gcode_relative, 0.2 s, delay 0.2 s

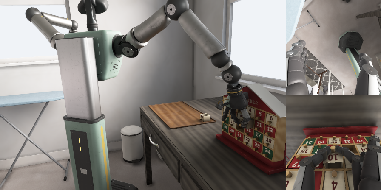R -28 -806 947, 14 -22 -97, 77 64 -3, 7, tips 0 -14 144, 23 89 140, 0 10 146, -23 78 145. L 359 430 1197, 0 0 -100, 0 -100 0, 126, tips 0 76 145, 23 -74 147, 0 -74 147, -23 -74 147. Base. Camera -940 -756 1303, 88 41 -24, 40 -91 -5

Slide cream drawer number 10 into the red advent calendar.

T1 G91 G1 X4.7 Y-5.7 Z-0.4 A-4.2 B-4.1 C2.7 S9.4
T1 M100 (thumb) 0.0 -1.2 0.1
T1 M100 (middle) 0.0 1.1 0.1
T2 G91 G1 X-0.6 Y0.0 Z0.2
